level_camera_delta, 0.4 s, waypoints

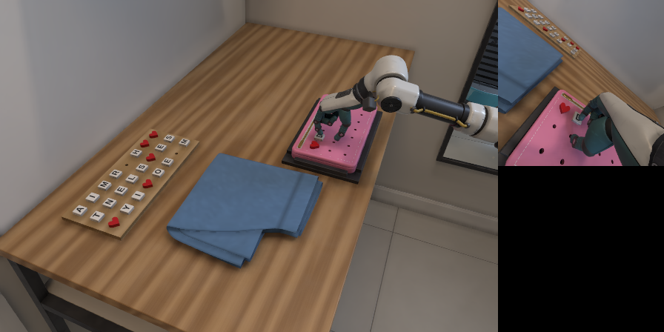R 212 646 885, -5 100 2, -91 -5 42, 17, tips 15 24 124, 15 69 125, 6 43 74, -10 40 66, -21 39 60. Base. Camera 710, 0 65 76, 100 0 0

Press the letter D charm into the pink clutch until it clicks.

R497480503496499497501t500500500i500501501m500500500l500500499 B500500500
